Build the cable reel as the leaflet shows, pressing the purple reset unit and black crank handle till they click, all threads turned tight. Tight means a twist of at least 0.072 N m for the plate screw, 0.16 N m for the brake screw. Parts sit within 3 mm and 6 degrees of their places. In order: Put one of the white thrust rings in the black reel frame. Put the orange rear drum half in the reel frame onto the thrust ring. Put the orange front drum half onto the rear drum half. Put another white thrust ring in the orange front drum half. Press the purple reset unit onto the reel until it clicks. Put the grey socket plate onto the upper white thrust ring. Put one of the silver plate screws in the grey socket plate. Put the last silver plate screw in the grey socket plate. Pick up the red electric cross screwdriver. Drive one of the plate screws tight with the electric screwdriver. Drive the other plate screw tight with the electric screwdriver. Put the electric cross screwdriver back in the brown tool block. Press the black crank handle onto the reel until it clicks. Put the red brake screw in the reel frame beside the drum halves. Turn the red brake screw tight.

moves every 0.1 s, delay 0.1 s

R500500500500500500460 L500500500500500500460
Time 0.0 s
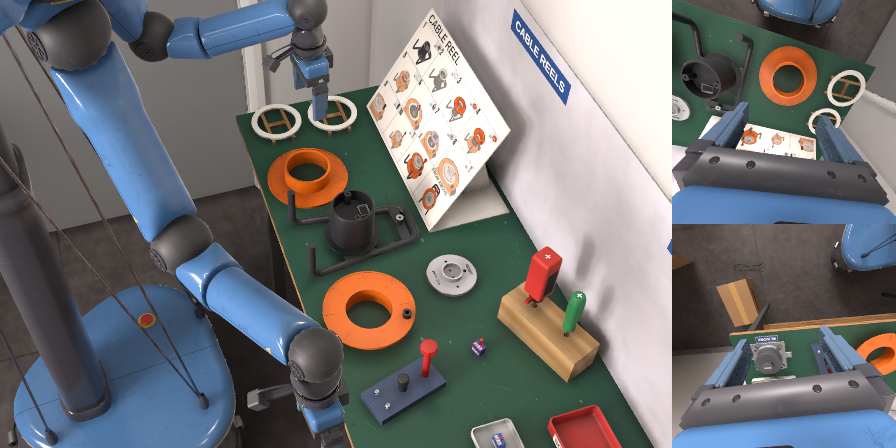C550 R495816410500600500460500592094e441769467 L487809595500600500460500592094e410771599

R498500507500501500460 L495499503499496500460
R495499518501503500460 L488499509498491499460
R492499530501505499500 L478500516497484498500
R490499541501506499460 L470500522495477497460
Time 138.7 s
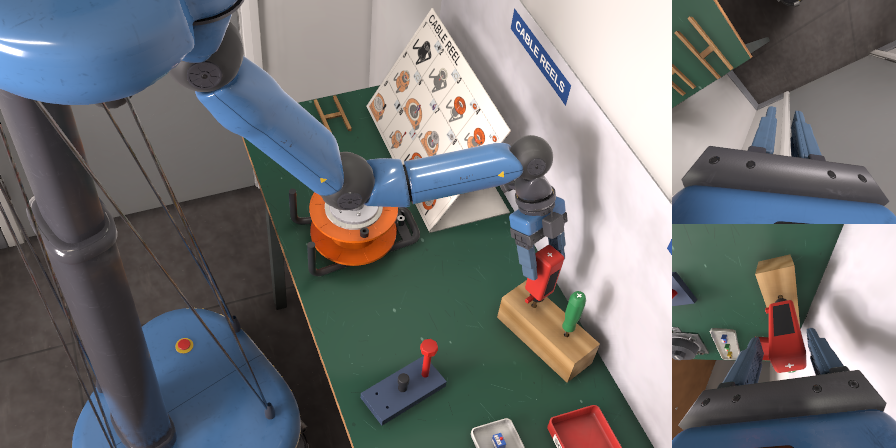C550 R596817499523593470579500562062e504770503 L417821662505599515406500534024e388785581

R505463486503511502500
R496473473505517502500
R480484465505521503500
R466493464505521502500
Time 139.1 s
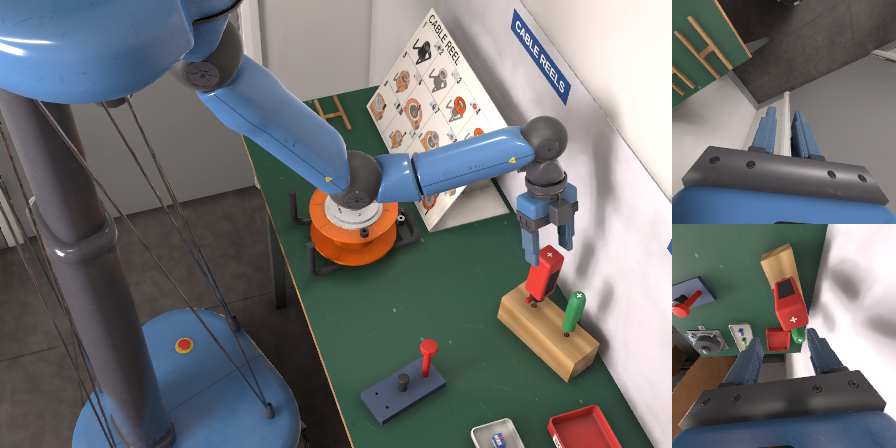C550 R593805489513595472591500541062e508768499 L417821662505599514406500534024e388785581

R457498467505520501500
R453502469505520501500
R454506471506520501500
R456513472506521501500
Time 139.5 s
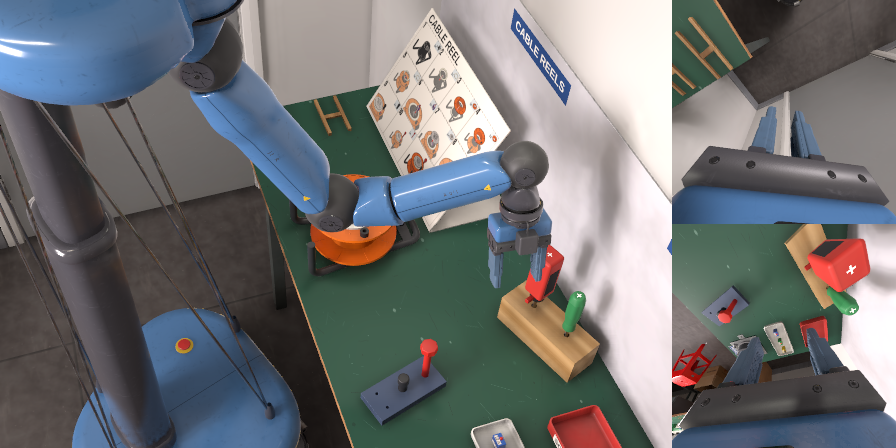C550 R574806475504597478599498512062e496775492 L417821662505599515406500534024e388785581

R457519474505522500500
R459526478505522500500
R461532482506521500500
R464537487506520500500
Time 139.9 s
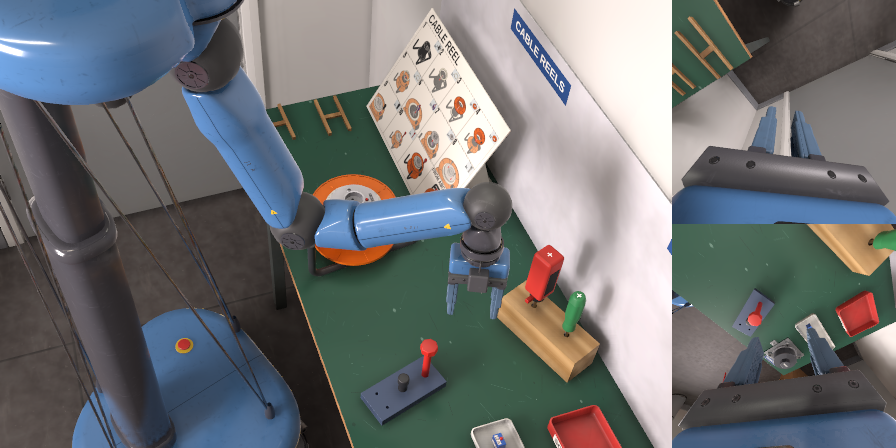C550 R556817465499599486598499479062e482781489 L417821662505599515406500534024e388785581

R467541490505520499500
R469543491505519498500
R471543492505519498500
R472542492504518498500
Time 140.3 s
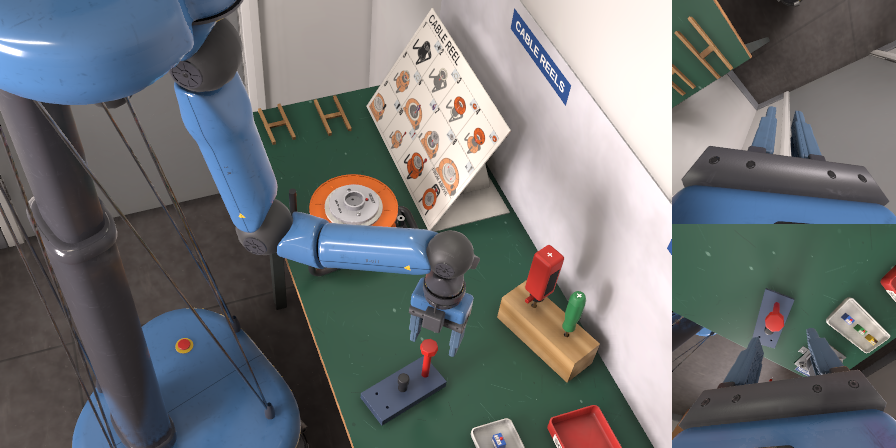C550 R542835461498600495587499451062e468784490 L417821662505599515406500534024e388785581

R475538492504517498500
R481528495503513499500
R488517497502508499500
R493510498501504499500
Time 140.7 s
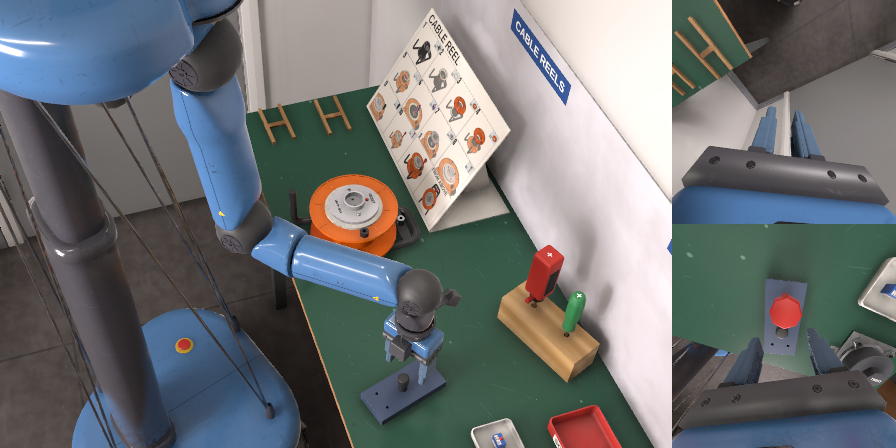C550 R534848459499600500576501435062e461785492 L417821662505599515406500534024e388785581

R497505499
hold
R500500500
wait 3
R500507500500501500476
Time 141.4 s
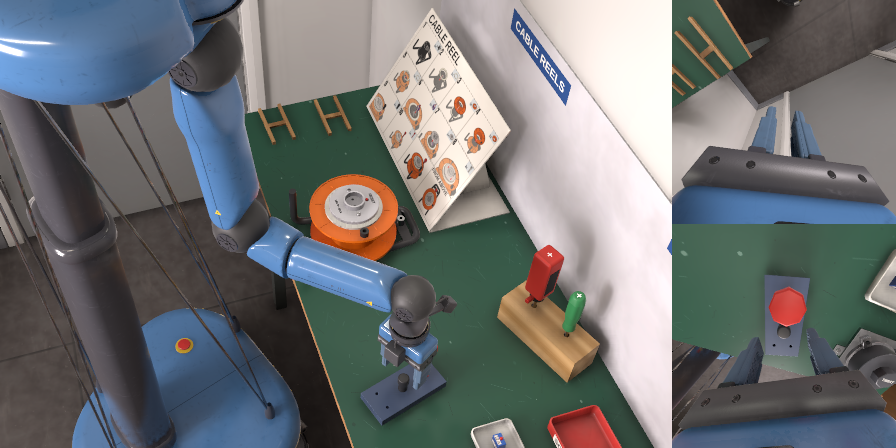C550 R533850458500600500575500434062e461785492 L417821662505599515406500534024e388785581

R500515501499501500500
R500518501
R500517500
R501514499
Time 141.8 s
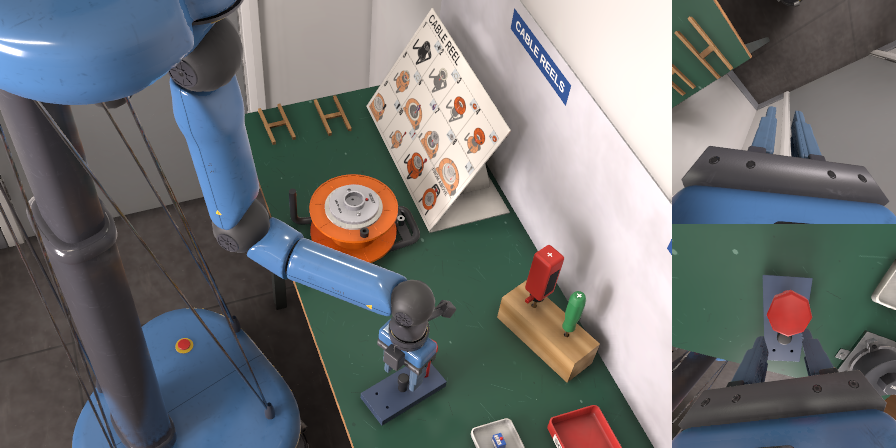C550 R533856459500600500575500433038e461785492 L417821662505599515406500534024e388785581

R500510500
R500505500
hold
hold
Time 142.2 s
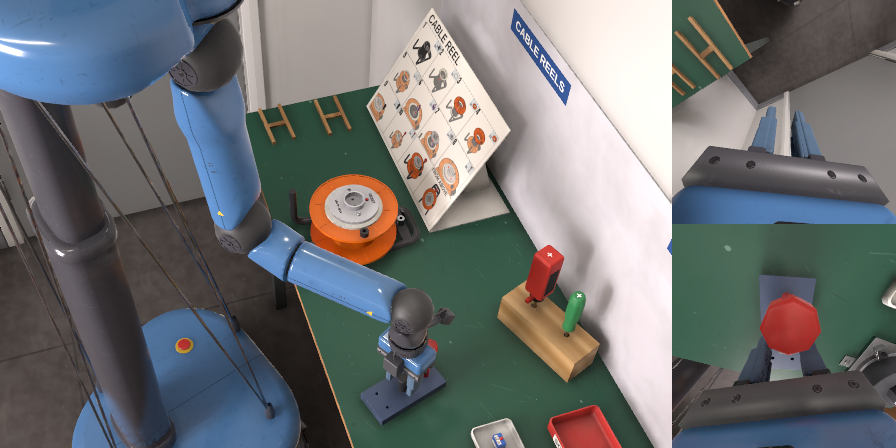C550 R533860459500600500574500433038e462785491 L417821662505599515406500534024e388785581

hold
R500500500500500500462
hold
hold
hold
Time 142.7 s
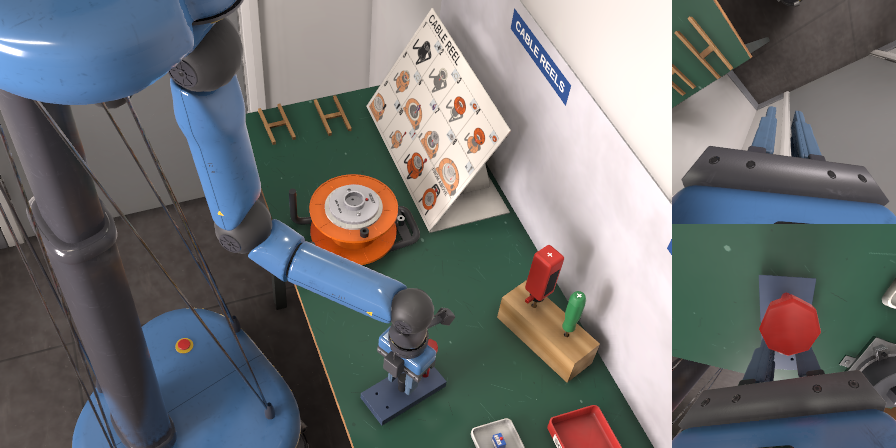C550 R533860459500600500574500433021e462785491 L417821662505599515406500534024e388785581

hold
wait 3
R499489500
R500476500500499500500
R500464500500495500500
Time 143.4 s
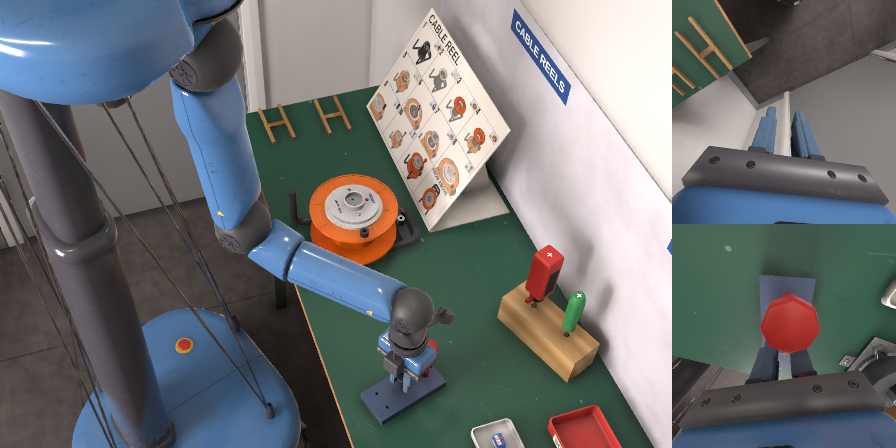C550 R533857459500600500575500433020e461785492 L417821662505599515406500534024e388785581

R500456500500491500500
R499452502500487500500
R498451506501485501500
R496456517501483501500
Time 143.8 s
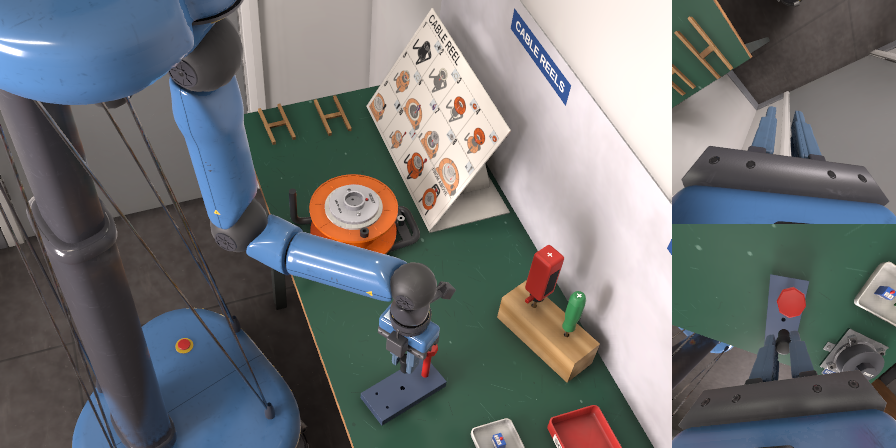C550 R533837459501600499584499446020e460785492 L417821662505599515406500534024e388785581

R494465530500481501500
R491480542500482501500
R489492548500484500500
R488498551501484500500
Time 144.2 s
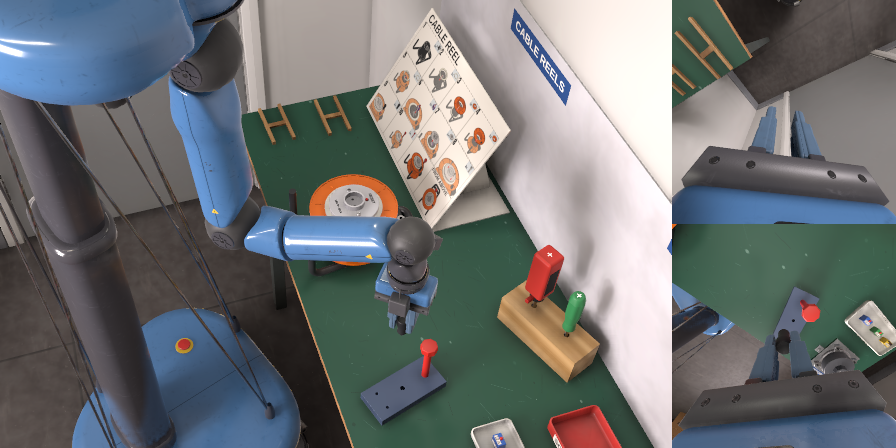C550 R530825473500600499595500469020e454785495 L417821662505599515406500534024e388785581

R489500551501485500500
R489501551501485500500
R489501551501485500500
R489501551501485501500
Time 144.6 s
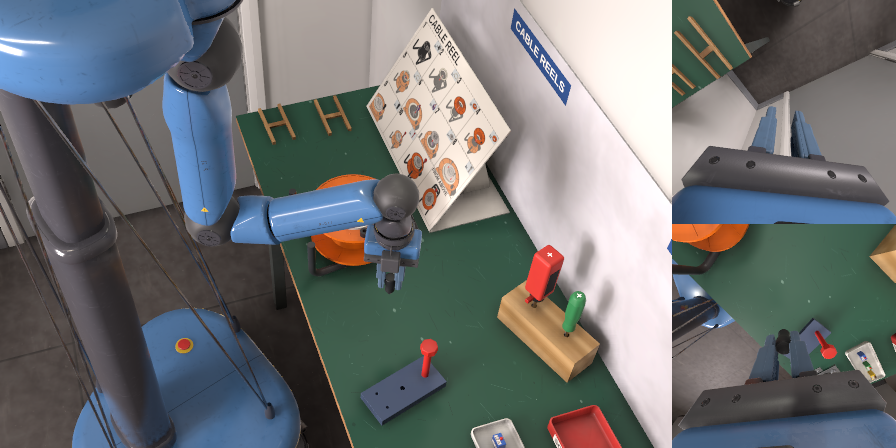C550 R525824495500600499600499492020e447785494 L417821662505599515406500534024e388785581

R489500551501486501500
R489500552501486500500
R489501551501485500500
R489501549501486500500
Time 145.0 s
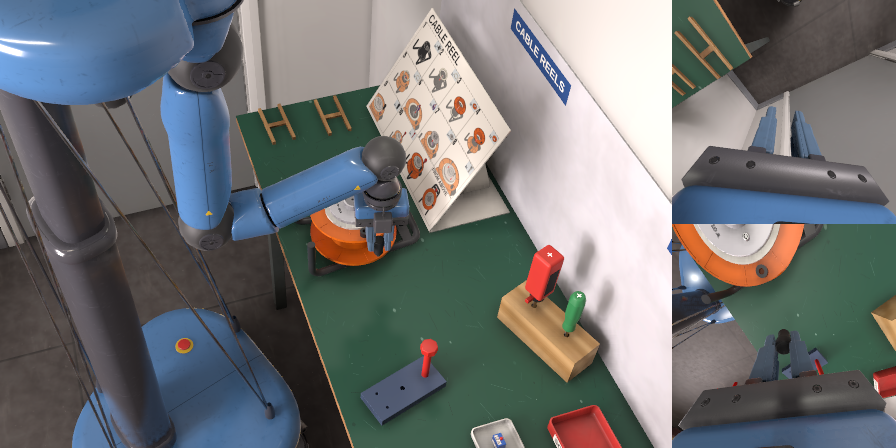C550 R520824518501600499599500513020e447785492 L417821662505599515406500534024e388785581

R490501545501487500500
R493503532500491501500
R496505518500495501500
R498504509501497500500
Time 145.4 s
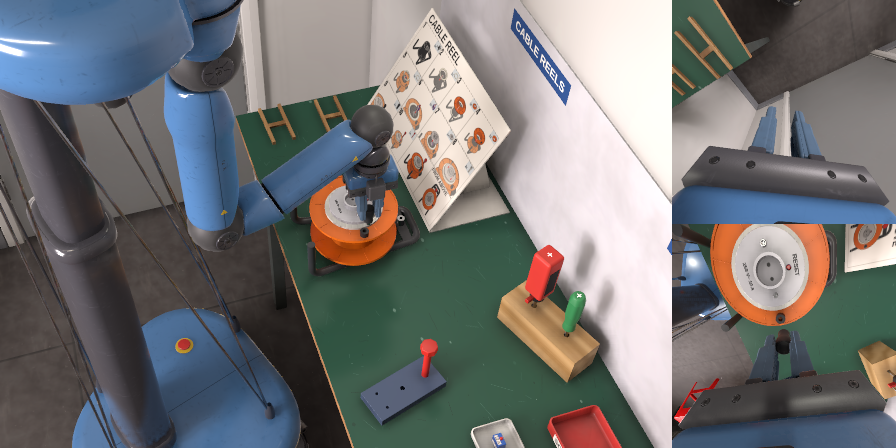C550 R517825534500600499596500529020e451785493 L417821662505599515406500534024e388785581

R499502505
hold
hold
hold
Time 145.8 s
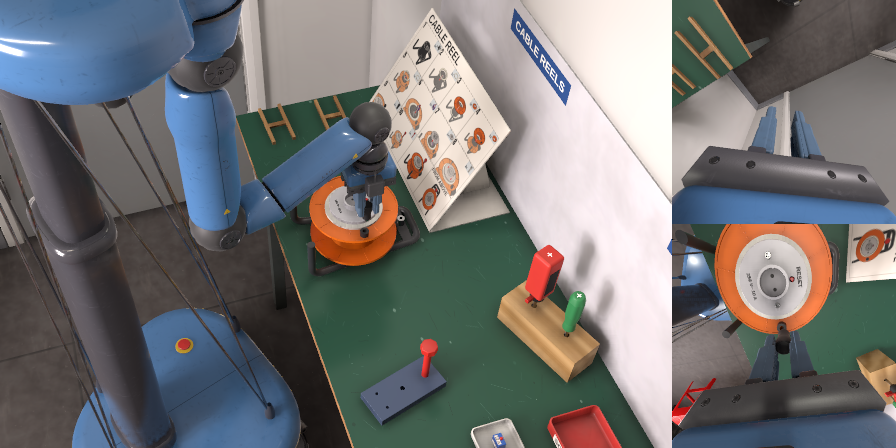C550 R516826535500600500595500531020e451785493 L417821662505599515406500534024e388785581

hold
hold
R499505498
R498511497
R498513496500499500500
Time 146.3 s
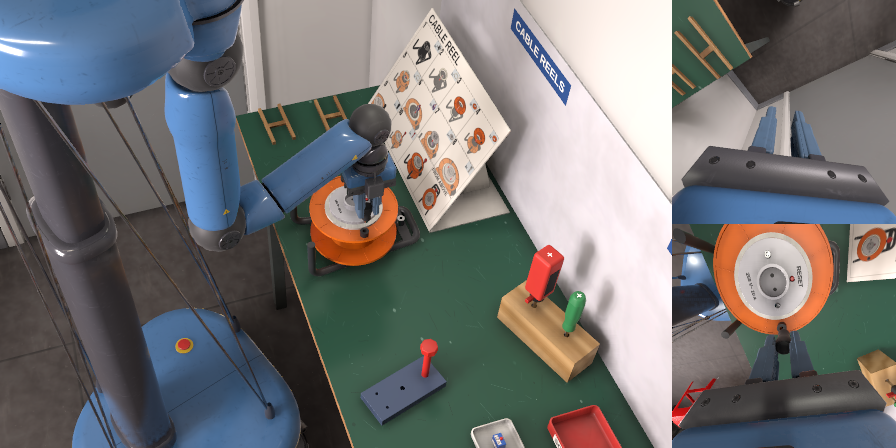C550 R516828535500600500595500531020e450785492 L417821662505599515406500534024e388785581

R498512497
R499510498
R500508500
R500505500
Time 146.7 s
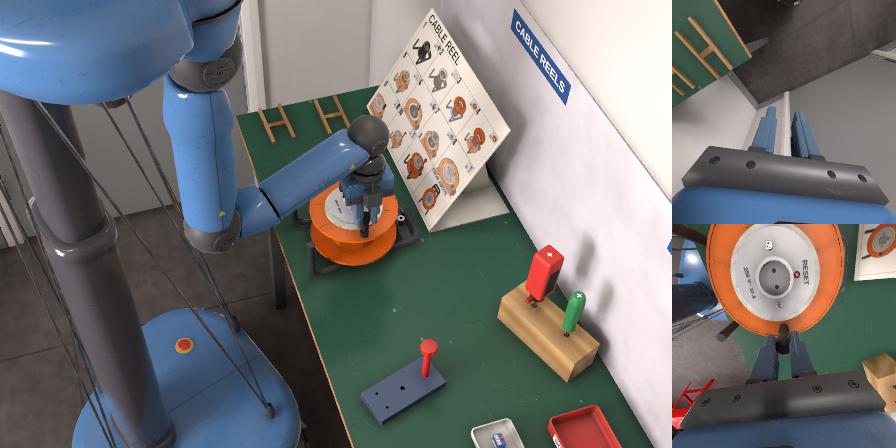C550 R515833534500600500595500532020e449785491 L417821662505599515406500534024e388785581

hold
hold
hold
R500501500
R501503500
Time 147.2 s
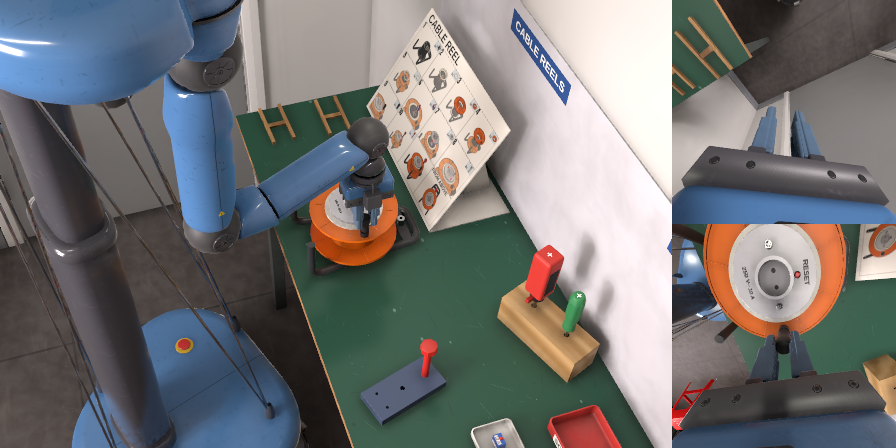C550 R515834534500600500595500532020e448785491 L417821662505599515406500534024e388785581

R501504500
R501505500
R500506500
R500508501
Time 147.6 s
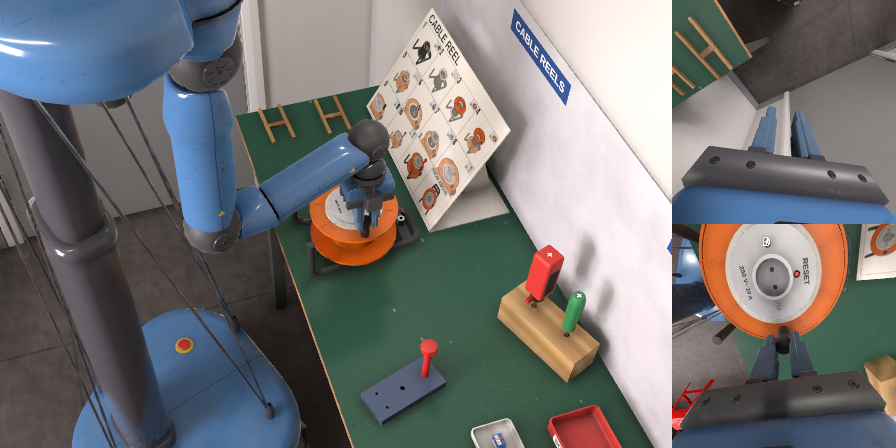C550 R516835534500600500595500532020e449785491 L417821662505599515406500534024e388785581

R500511501
R500513501500500501500
hold
hold
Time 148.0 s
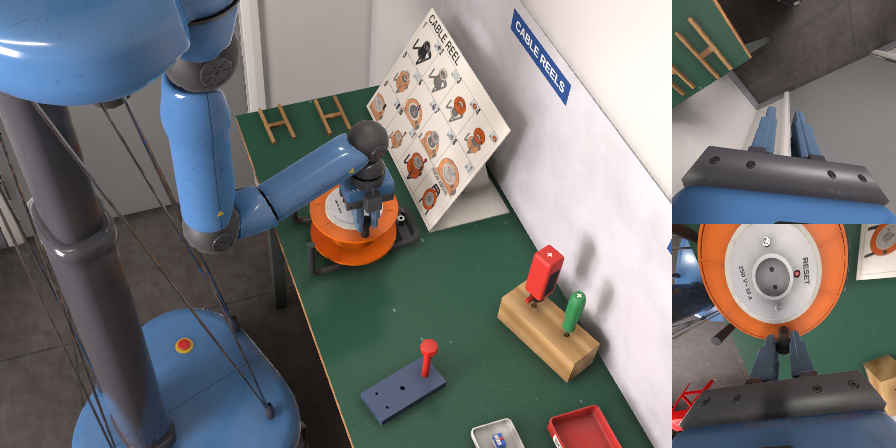C550 R516835534501600500595499531020e449785491 L416821662505599515406500534024e388785581

hold
R500508501
R500504501
R500500501
R500496501
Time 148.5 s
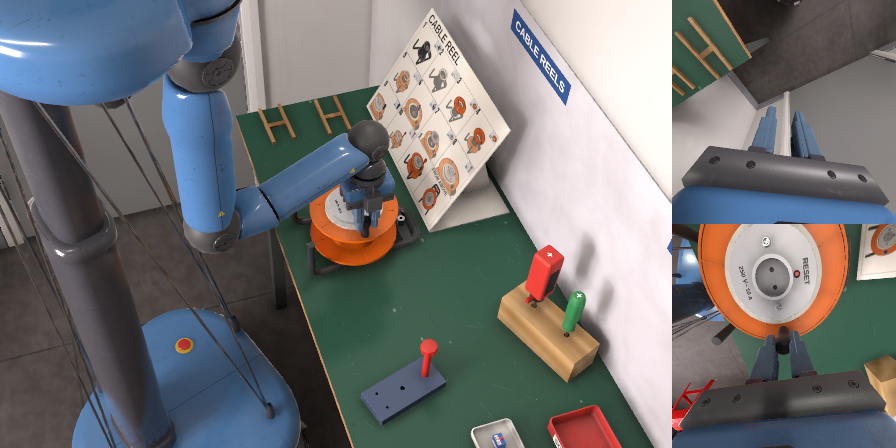C550 R516835534500600500595500532020e449785491 L417821662505599515406500534024e388786581

hold
R499497500
hold
hold
